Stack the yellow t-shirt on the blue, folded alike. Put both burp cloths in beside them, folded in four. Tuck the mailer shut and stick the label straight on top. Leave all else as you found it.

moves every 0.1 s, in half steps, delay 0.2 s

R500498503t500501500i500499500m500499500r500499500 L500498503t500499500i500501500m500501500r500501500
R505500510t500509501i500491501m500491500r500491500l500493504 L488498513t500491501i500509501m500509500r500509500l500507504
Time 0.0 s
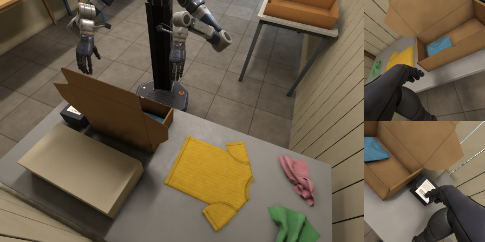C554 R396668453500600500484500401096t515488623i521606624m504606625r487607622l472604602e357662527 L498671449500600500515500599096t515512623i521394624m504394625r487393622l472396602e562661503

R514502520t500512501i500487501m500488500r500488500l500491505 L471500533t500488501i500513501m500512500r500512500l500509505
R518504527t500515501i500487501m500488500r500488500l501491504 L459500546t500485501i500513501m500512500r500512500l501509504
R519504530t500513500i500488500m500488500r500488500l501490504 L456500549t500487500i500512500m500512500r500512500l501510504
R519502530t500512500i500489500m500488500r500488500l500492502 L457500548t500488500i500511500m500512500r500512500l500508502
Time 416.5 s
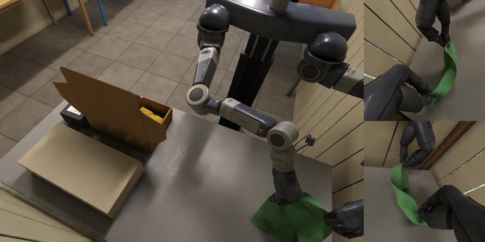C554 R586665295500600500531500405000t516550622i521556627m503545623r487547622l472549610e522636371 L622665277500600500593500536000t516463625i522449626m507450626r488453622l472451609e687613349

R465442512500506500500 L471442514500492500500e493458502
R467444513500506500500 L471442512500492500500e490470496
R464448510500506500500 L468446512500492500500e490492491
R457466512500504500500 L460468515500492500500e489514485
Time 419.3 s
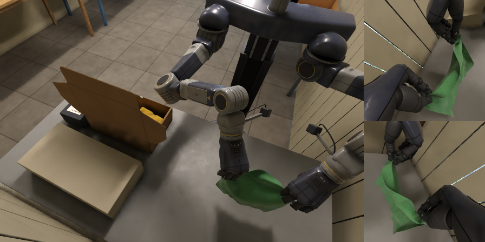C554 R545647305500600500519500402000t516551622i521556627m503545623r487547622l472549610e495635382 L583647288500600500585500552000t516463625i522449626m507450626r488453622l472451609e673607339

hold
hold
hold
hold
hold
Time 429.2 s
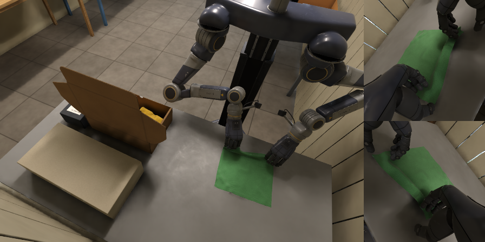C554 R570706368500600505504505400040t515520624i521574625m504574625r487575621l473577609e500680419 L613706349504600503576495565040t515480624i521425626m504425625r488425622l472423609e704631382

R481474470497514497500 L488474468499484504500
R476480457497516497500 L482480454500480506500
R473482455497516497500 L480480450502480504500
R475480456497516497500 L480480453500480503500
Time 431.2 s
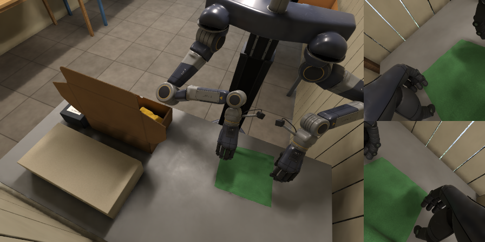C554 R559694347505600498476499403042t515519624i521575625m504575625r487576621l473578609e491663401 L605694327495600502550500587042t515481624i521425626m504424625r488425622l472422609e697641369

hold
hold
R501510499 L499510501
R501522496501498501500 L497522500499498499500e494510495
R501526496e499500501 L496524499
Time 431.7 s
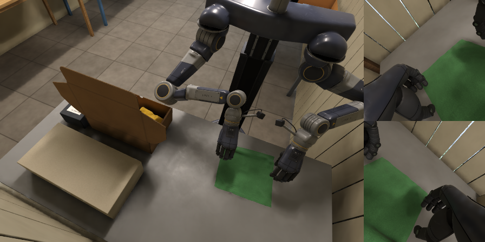C554 R559694346505600498476499403042t515519624i521575625m504575625r487576621l473578609e491663401 L605695326495600502550500587042t515481624i521425626m504424625r488425622l472422609e697641369

R501526496 L494524500
R503524494 L496524502499498499500
R501524496499500501500 L499524501
R501524496500498503500 L497524500
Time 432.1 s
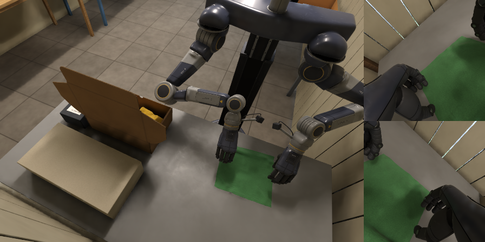C554 R559700345504600499477500403042t515519624i521575625m504575625r487576621l473578609e492664402 L604700326496600502548500588042t515481624i521425626m504424625r488425622l472422609e695645368

R503526494 L497524500
R503524494 L496524502499498499500
R501524496 L497524500
R501524496500498500500 L497524500
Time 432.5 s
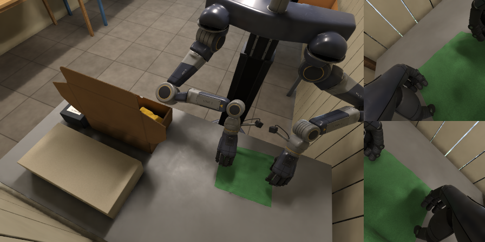C554 R560706343503600499478500402042t515519624i521575625m504575625r487576621l473578609e493665402 L603706326497600501548501588042t515481624i521425626m504424625r488425622l472422609e694649369

R501524496501498501500e503498497 L497522500
R500514497 L496514502
hold
L500498503500500497500
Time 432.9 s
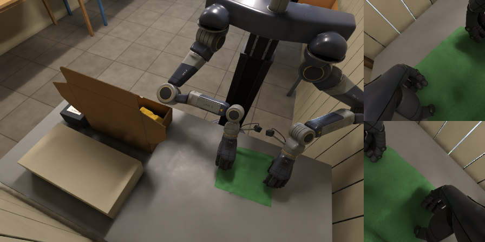C554 R560711342502600500479501402042t515519624i521575625m504575625r487576621l473578609e493665402 L603711325497600501547501588042t515481624i521425626m504424625r488425622l472422609e693652370

hold
R500498503 L499498501500500500500
hold
R500500503
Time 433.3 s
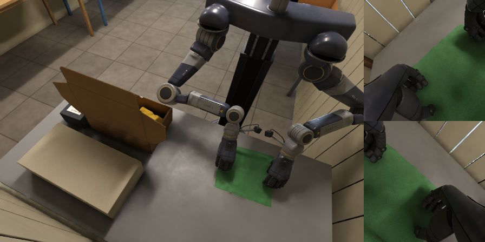C554 R560711342502600500479501402042t515519624i521575625m504575625r487576621l473578609e493665402 L603711325498600501547500588042t515481624i521425626m504424625r488425622l472422609e692652369

R500504503 L500504503
R499508501 L500506503
R499506501
hold
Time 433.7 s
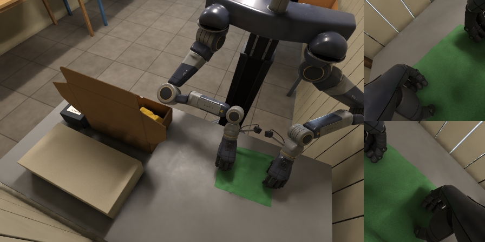C554 R560712342502600500479501402041t515519624i521575625m504575625r487576621l473578609e493666403 L603712325498600501547500588041t515481624i521425626m504425625r488425622l472422609e692652370

R500504503m500501501 L499502501
L499504501
Ri501501500
hold
Lt500501500
Lm500500501
hold
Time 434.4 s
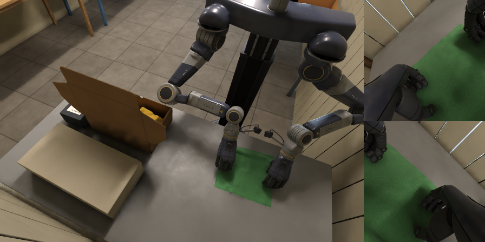C554 R560712342502600499479500402042t515518624i521575625m504575625r487576621l473578609e493666403 L603712325498600501547501588042t515482624i521425625m504425625r488425622l472422609e692652370

hold
Rt501505500i500495500m500496501r500495500l500494500 Lt500495500i500505500m500505500r500505500l500504500
hold
Ri500495500m500496500r500495500l500494500 Li500506500m500505500r500505500l500504500
Rt500503500i500495500m500495500r500495500l500495500 Lt500496500i500505500m500504500r500505500l500504500
Rt500503500i500495500r500495500l500495500 Lt500496500i500505500m500504500r500505500l500505500
Rt500503500i500495500m500496500r500495500l500495500 Lt500496500i500506500m500504500r500505500l500505500
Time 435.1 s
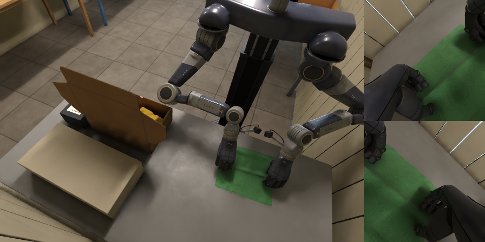C554 R560712342502600500479500402030t515523624i521568625m504568625r487568621l472569609e493666403 L603712325498600501547500588030t515477624i521432626m504432625r488432622l472428609e692652370

Rt500504500i500495500m500496500r500495500l500495500 Lt500496500i500506500m500504500r500505500l500505500
Rt500504500i500495500m500496500r500495500l500495500 Lt500496500i500506500m500504500r500505500l500506500
Rt500504500i500495500m500496500r500495500l500496500 Lt500496500i500506500m500504500r500505500l500506500
Rt500504500i500495500m500496500r500495500l500496500 Lt500495500i500506500m500504500r500505500l500506500
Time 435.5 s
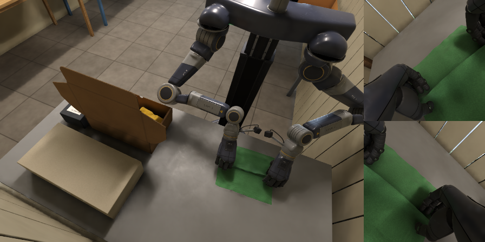C554 R560712342503600500479500402021t515527624i521562625m504563625r487562621l472563609e493666403 L603712325498600501547500588020t515473624i521439626m504437625r488438622l472435609e692652370

Rt500505500i500495500m500496500r500495500l500496500 Lt500495500i500506500m500504500r500505500l500506500
Rt500505500i500495500m500496501r500495500l500496500 Lt500495500i500506500m500504500r500506500l500506500
Rt500505500i500495500m500496501r500495500l500496500 Lt500495500i500506500m500505500r500506500l500506500
Rt500505500i500495500m500496500r500495500l500495500 Lt500495500i500506499m500505500r500506500l501506500
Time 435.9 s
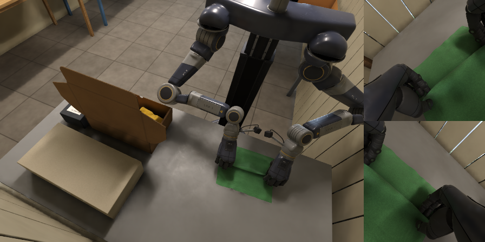C554 R560712342503600500479500402010t515532624i521556626m504558625r487555622l472558609e493666403 L603712325498600501547500588008t515467624i521447626m504442625r488445622l472443610e692652370

Rt500505500i499494500m500495500r500495500l501495500 Lt500495500i500506498m500505500r500506500l501506500
Rt500506500i499494499m500495500r500495500l501495500 Lt500494500m500505500r500505500l500505500
Rt500507499i500494498m500495500r500495500l500495500 Lt500493499m500505500
Rt500507500i500496499m500495500 Lt500492499m500505500
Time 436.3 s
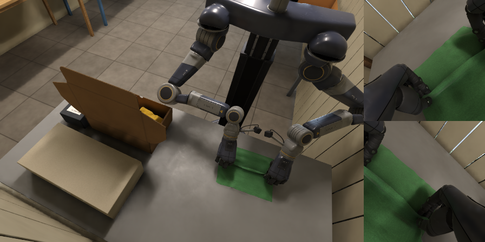C554 R560712342503600500479500402000t515536625i521550626m504552625r487549622l473552609e493666403 L603712325498600501548500588000t514464625i521451625m504448625r488452622l472450610e692652370

Rt500502499m500495500l500498500 Lt501490497m500502499
R499504501t501516494i499492497m500496498 L503504500t503476491i498511496m501505497
Rt503531487i498483493m501493496 Lt505464483i497519492m501509495
Rt504540479i497478489m501491494 Lt506461480i498522490m501510495
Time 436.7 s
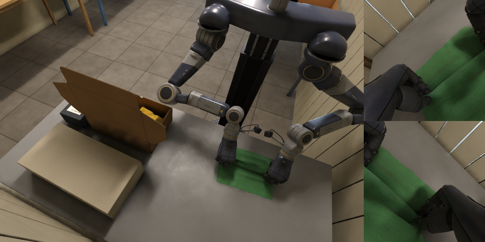C554 R560712342503600500479501402000t516537625i521550626m504548625r487547622l472549609e493666403 L603712325498600501548500588000t514462625i521449626m504450625r488453622l472451610e692652370

hold
Rt505538480 Li497522489m501511494
R496504502 L501504501
Ri497478489
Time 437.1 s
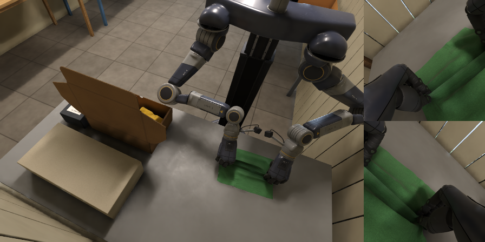C554 R561712342503600500479501402000t515540624i522550626m503548624r487547622l472549609e494666403 L603712325497600501548500588000t514461625i521449626m505450625r488453622l472451610e692652370

R497506503
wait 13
R496498502 L501496501
R496488502 L503486500
R497480500 L501480499
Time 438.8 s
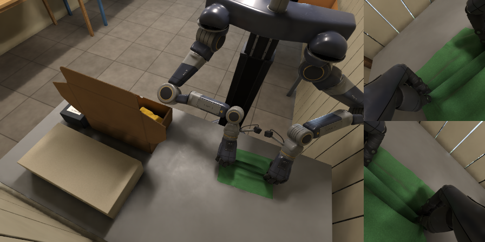C554 R560712342503600500479501402000t515540624i521551626m502548625r487547622l472549609e493666403 L603711325498600501547500588000t515460625i522449626m505450626r488453622l472451610e692652370

R499478501 L501478501500500500500
R497476503 L503478500
R497478503499500499500 L503480500
L501488501500500500500
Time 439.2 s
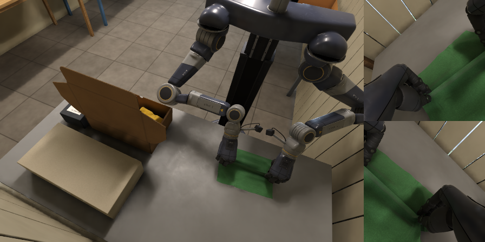C554 R560707342503600500479501402000t515540624i521551626m502548624r487547622l472549609e493665402 L603707325497600502547500588000t515460625i522449626m505450626r488453622l472451610e693650369

R497496500
hold
hold
hold
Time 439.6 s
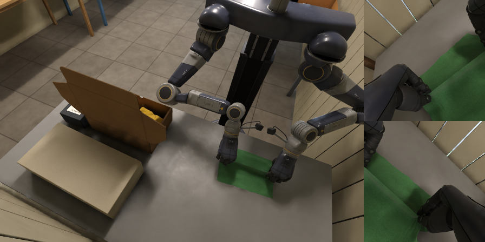C554 R560706341504600500479500402000t515540624i521551626m502548624r487547622l472549609e493665402 L603706325497600502547500588000t515460625i522449626m505450626r488453622l472451610e693649369

R497482503 L501482499500500500500
R497464500500502500500 L498464496
R497458497499504499500e499484483 L498458496500502500500
R497458497e496482483 L498460496500504503500
R496458499499502499500e499484486 L498460496
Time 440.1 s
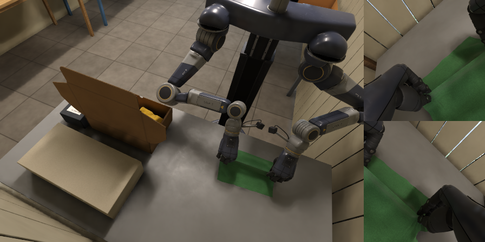C554 R560701341504600500478500403000t515540624i521551626m502548624r487547622l472549609e493663399 L603701324497600502547500588000t515460625i522449626m505450626r488453622l472451610e694646366

R499460499e499486486 L497458495
R494462492497502500500e499484486 L494460489499502501500
R489464482496502502500 L490464481497502503500
R489466479496502502500 L489466477496502502500
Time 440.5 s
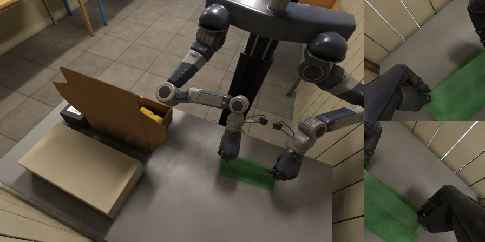C554 R559691339504600498476499403000t515540624i521551626m502548624r487547622l472549609e493659396 L602691322495600502549501587000t515460625i522449626m505450626r488453622l472451610e694641364

R489466479496502502500 L489466477496502502500e492478476
R489464479494502500500 L489464477496500502500e492476476
R488464481494502500500 L489464477496500502500
R488466481496502502500 L489466477495502503500
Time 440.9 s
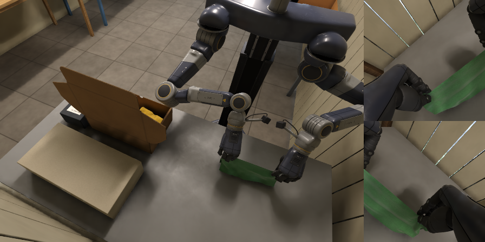C554 R558685335503600495475496403000t515540624i521551626m502548624r487547622l472549609e493656393 L600685317494600500550503587000t515460625i522449626m505450626r488453622l472451610e693637359

R489470479496502502500 L489470477495502503500
R487484475494502500500 L487482472495500503500
R484498470493502502500 L486498468495500503500
R481504467493502502500e494494500 L483504466495500503500
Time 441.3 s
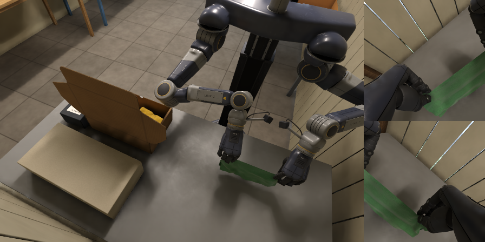C554 R555678328503600491473492404000t515540624i521551626m502548624r487547622l472549609e493653391 L597678310492600496550508586000t515460625i522449626m505450626r488453622l472451610e691635356

R483506466493502502500e494492500 L484506464495500503500
R481506467493502502500 L485504465495500503500
R484504470 L487504470495500503500
R491504484497500500500 L491502484e491500489
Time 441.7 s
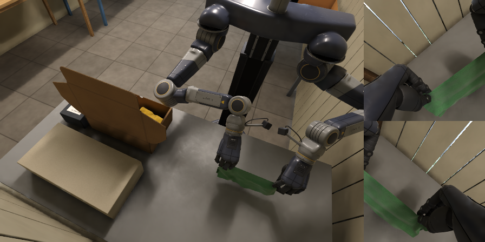C554 R552679321501599487472488405000t515540624i521551626m503548624r487547622l472549609e492651391 L593679303489599493550512586000t515460625i522449626m505450626r488453622l472451610e687637352

R496500496497500500500
hold
R499498504 L500498503
hold
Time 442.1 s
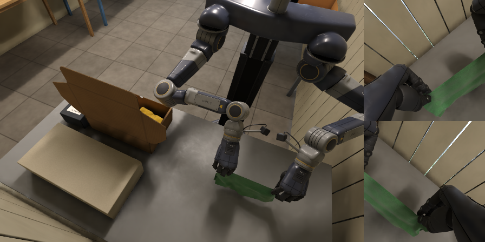C554 R550679317501599485472486405000t515540624i521551626m503548624r487547622l472549609e492652391 L592680299488599491550514585000t515460625i522449626m505450626r488453622l472451610e686637351

hold
hold
hold
hold
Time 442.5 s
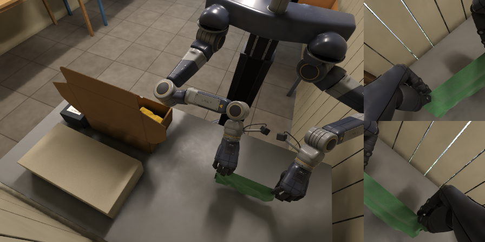C554 R550679318501599485472486405000t515540624i521551626m503548624r487547622l472549609e492652391 L592680299488599491550514585000t515460625i522449626m505450626r488453622l472451610e686637351

hold
hold
hold
hold
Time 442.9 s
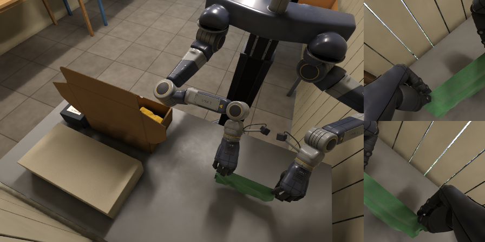C554 R550679318501599485471486405000t515540624i521551626m503548624r487547622l472549609e492652391 L592680299488599491550514585000t515460625i522449626m505450626r488453622l472451610e686637351

hold
R500516506494500500500 L502514504496500502500
R500532508492502500500 L502530507493498505500
R500538508490502499500 L502538510493498507500
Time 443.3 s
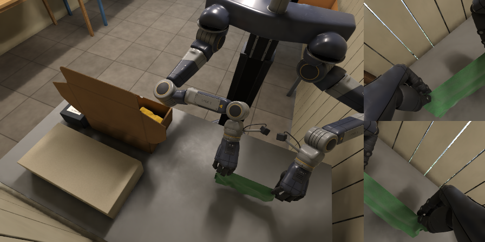C554 R550681318501599484471485405000t515540624i521551626m503548624r487547622l472549609e492653392 L592681299488599490550515585000t515460625i522449626m505450626r488453622l472451610e687638352

R502538510490502499500e497520521 L502536510493500507500
R505532515492500500500e498516517 L505530515493500505500
R507524519493500502500 L505524521495500503500
R508522524493500502500 L507522522495500503500
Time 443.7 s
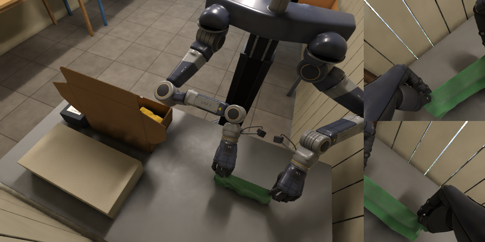C554 R551688319500597478470479407000t515541624i521551626m503548624r487547622l472549609e491658397 L592688301484598485549521585000t515460625i522449626m505450626r488453622l472451610e688647359

R508522524493500502500 L510520522493500502500
R508520524495500503500 L508520524495500503500
R507522522495500503500 L510522522495500503500
R508522521493500502500 L510522522493500505500
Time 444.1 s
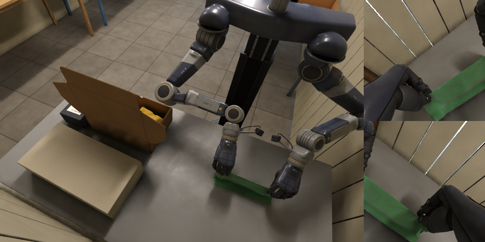C554 R553693323499596473471474408000t515541624i521551626m503548624r487547622l472549609e492662400 L594693305482596481548526584000t515460625i522449626m505450626r488453622l472451610e690654367

R510522522493500502500 L508520524493500505500e505522542
R509520526493500502500 L510520525495500503500
R509518529493500502500e501510511 L512520529495500503500
R512520529493500502500 L512518529495500503500
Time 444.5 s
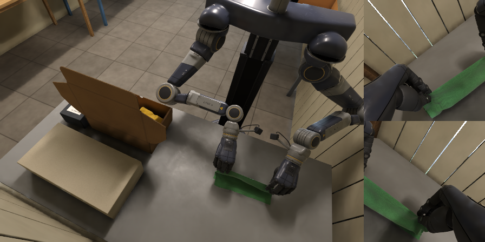C554 R555698328497595468471469410000t515541624i521551626m503548624r487547622l472549609e493666404 L596698310478595476547531582000t515460625i522449626m505450626r488453622l472451610e692659378

R512520529493500502500 L512518529495500503500
R512520529495500503500 L512518529495500503500e507504546
R512518529495500503500 L512518529495500503500e509494538
R512518529493500502500 L513520528495500503500e510494536
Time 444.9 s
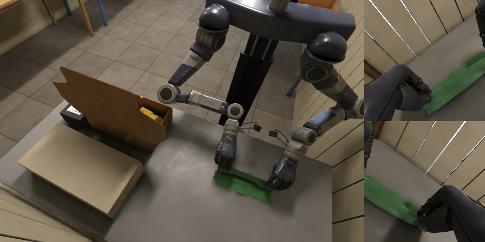C554 R557703334496593463472463411000t515541624i521551626m503548624r487547622l472549609e494669406 L599703315476593472546536581000t514460625i522449626m505450626r488453622l472451610e693662390

R510520531494500500500 L512520529495500503500e510492533
R512518532496500502500 L512516532496500502500e518476516
R512514532 L513512533497500500500e523464499
R513512533497500500500 L514512532e524462492
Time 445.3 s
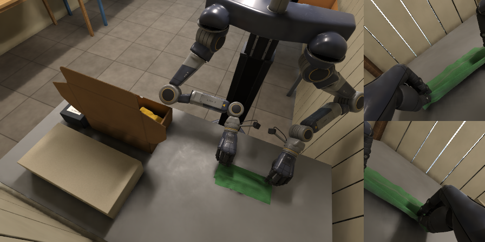C554 R560707340495591459472459413000t515541624i521551626m503548624r487547622l472549609e495672409 L601707321474591468545541580000t514460625i522449626m505450626r488453622l472451610e695660397

R513512530 L514512529499500501500e519466490
R507506519 L508508518e512478492
L502502507e504492496
Le500498497
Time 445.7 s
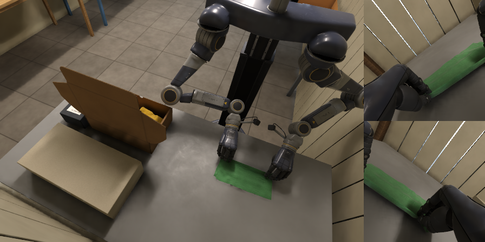C554 R563710346494590457473457414000t515541624i521551626m503548624r487547622l472549609e496674410 L604710328473590467545542579000t514460625i522449626m505450626r488453622l472451610e699653396

hold
hold
R500500503 L500498503
hold
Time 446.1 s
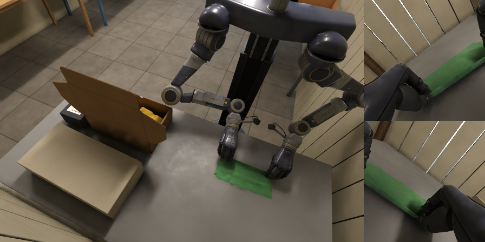C554 R563710346494590458473458414000t515541624i521551626m503548624r487547622l472549609e496673410 L604710328473590467545542579000t514460625i522449626m505450626r488453622l472451610e699653395

R499500501
R499500501
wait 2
R502498507508502497500t505532483i497480490m502493496r500502500l500502500 L500500506508500497500t505466483i497519491m500509495r499498500l500499500e507474456
R503498508515502492500t503515493i499497498m502503499r500508500l499507501 L502500510517498493500t503484492i499503498m499499498r499493500l499494500e511450416
R503498508515502492500t501494499i499510500m501512501r499520502l499516501 L505498510515498492500t501505499i499490500m500489499r499481502l499484500
R503498511512500495500t500486500i499515500m501512500r500514500l500517500 L505498510511500494500t500514500i499486500m500488500r500487500l501486500
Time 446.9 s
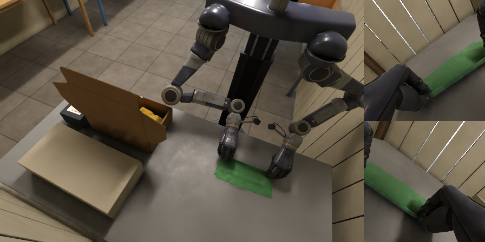C554 R563710347496592462471462412000t515541624i522551626m503548624r487548622l472550609e497674411 L604710329475592471545538581000t515460625i522449626m504450626r487452622l472450610e700647386

R504498514511500497500t500483501i499514499m500515501 L505498512510500495500t501517501i499485499m500485501r501492499l501488500
R501498514511500497500t500490501i500508499m500509500r501504499 L504496514510500495500t500511501i500492500m500492501r501495499l501493499
R502498513511500497500i500502500m500504501l501502500 L505498512511500494500t500503500i500498500
R503498511510500495500r500503500 L505500510511500494500r500497500
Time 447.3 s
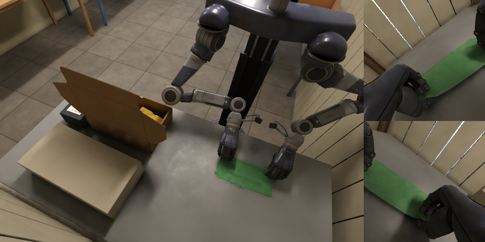C554 R564710349499596471469472409023t515528624i521566625m504565625r487563622l472568609e497675411 L606710331479596480546528584023t515472624i521434625m504435625r487437622l472434610e701641379

R503500511510500495500t500501500 L505498510508500494500t500499500
R502500513511500497500i500499500 L505498512508500494500e499486486
R504498514508500497500 L505498512507500495500
R504498514504500498500 L505498512505500497500m500501500
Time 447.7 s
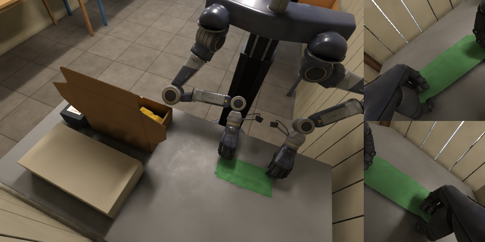C554 R565710352502598480468482407024t515527624i521567626m504566626r487567622l473569609e498676412 L607710334484598488547518586025t515473624i521434626m504433626r488433622l473431609e701636374

R502498513504500498500 L505498512505500497500
R504498514507500498500 L505498512505500497500
R502498513e501498496 L505498512504500498500
R502498513504500498500 L505498512504500498500
